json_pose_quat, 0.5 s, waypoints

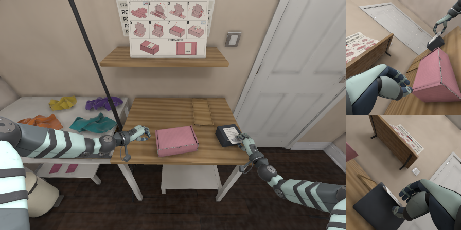R 587 -361 861, 78 14 -61, 60 9 79, 26, tips 12 20 104, 18 59 106, 3 58 105, -10 59 102. L 560 131 927, 37 -35 -86, -63 59 -50, 4, tips 13 -31 104, 18 -47 105, 3 -48 105, -11 -49 103. Base. Head 0 42. Camera 138 -1 1458, 74 0 -67, 0 -100 0
{"right": {"position": [0.587, -0.361, 0.861], "rotation": [0.282, 0.582, 0.682, 0.340], "gripper": 0.026, "thumb": [0.012, 0.020, 0.104], "index": [0.018, 0.059, 0.106], "middle": [0.003, 0.058, 0.105], "ring": [-0.010, 0.059, 0.102]}, "left": {"position": [0.560, 0.131, 0.927], "rotation": [0.103, -0.382, 0.886, -0.240], "gripper": 0.004, "thumb": [0.013, -0.031, 0.104], "index": [0.018, -0.047, 0.105], "middle": [0.003, -0.048, 0.105], "ring": [-0.011, -0.049, 0.103]}, "base": [0.000, 0.000, 0.000], "head": [0.002, 0.732]}

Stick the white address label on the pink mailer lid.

{"right": {"position": [0.587, -0.362, 0.861], "gripper": 0.009, "thumb": [0.012, 0.029, 0.105], "index": [0.018, 0.048, 0.106], "middle": [0.003, 0.048, 0.106], "ring": [-0.010, 0.052, 0.102]}, "left": {"rotation": [0.104, -0.382, 0.887, -0.237], "gripper": 0.005, "index": [0.017, -0.047, 0.105], "middle": [0.004, -0.047, 0.105]}}
